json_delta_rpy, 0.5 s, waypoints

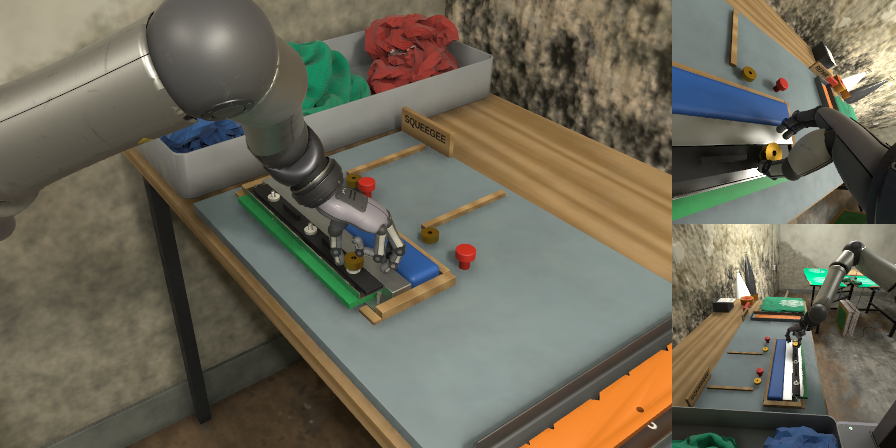R 480 -201 58, 0 0 -100, 74 -67 0, 44, tips 14 9 105, 20 65 105, 5 66 105, -9 34 55. Base. Camera 85 -756 582, 44 69 -57, 83 -55 -3

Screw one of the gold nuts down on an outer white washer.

{"arm": {"position": {"x": -7.9, "y": 8.7, "z": 2.3}, "rotation": {"roll": -0.1, "pitch": -0.2, "yaw": 35.6}, "grip": 0.00, "thumb": {"thumb_x": 0.5, "thumb_y": 28.2, "thumb_z": -5.6}, "index": {"index_x": -1.6, "index_y": -13.2, "index_z": -2.1}, "middle": {"middle_x": 0.0, "middle_y": -13.1, "middle_z": -3.6}, "ring": {"ring_x": 0.0, "ring_y": 0.0, "ring_z": -3.0}}, "base": {"forward": -0.1, "left": 0.0, "turn_left": 0.0}}
